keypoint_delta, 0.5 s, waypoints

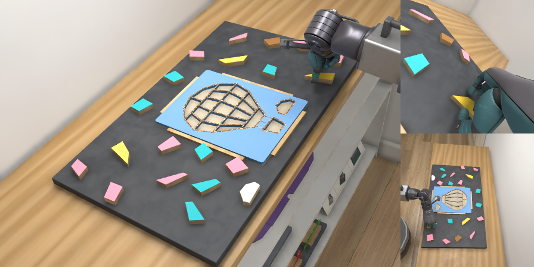R 237 787 1051, 1 100 -1, 27 0 96, 14, tips 18 24 104, 18 71 106, 6 36 87, -8 31 78, -18 32 71. Base. Camera 830, -6 68 73, 100 8 0

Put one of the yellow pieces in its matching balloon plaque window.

R513500503501499505499499496t500500501i500500500m500500500r500500500l500500501 B500500500
